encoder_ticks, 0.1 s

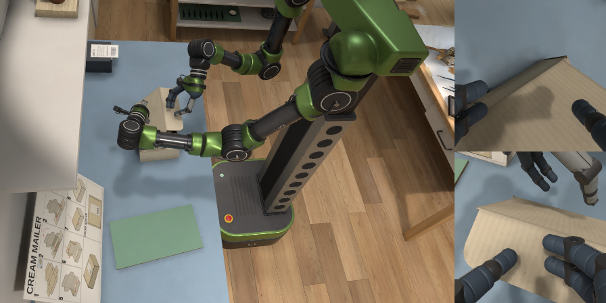R joints -16 -6 129 46 -91 78, 474 -8 201, 57 29 -76, 46 -89 1, 24, tips 0 -21 146, 12 20 147, -12 20 147. L joints -6 27 72 71 -102 77, 612 -8 143, 6 -54 -84, -45 -76 46, 79, tips 0 49 146, 12 -48 146, -12 -48 147. Torso joints 713. Base. Camera 587 846 1313, -21 -50 -84, -98 14 17
1866,1982,3513,2576,1011,2937,24,0,-21,146,12,20,147,-12,20,147,1984,2361,2866,2857,886,2928,79,0,49,146,12,-48,146,-12,-48,147,713,0,0,2048

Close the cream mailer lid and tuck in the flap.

1866,1981,3514,2577,1012,2936,25,0,-21,146,12,20,147,-12,21,147,1952,2372,2800,2843,914,2862,80,0,49,146,12,-48,146,-12,-48,147,713,0,0,2048
